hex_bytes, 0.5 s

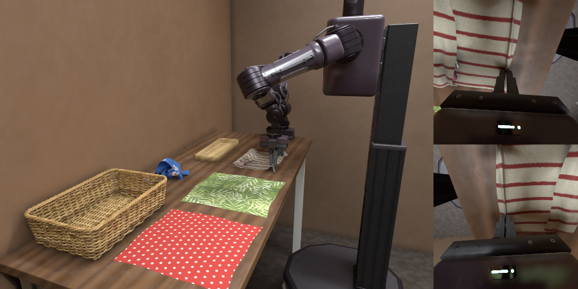R 290 468 1399, 0 100 0, -92 0 39, 2. L 232 468 1272, 0 100 0, 92 0 -39, 5. Base. Camera 489, -1 29 96, 100 3 0

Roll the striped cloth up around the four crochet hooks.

8076967CF800800800F9D7F896F7D5800800800F68800800800
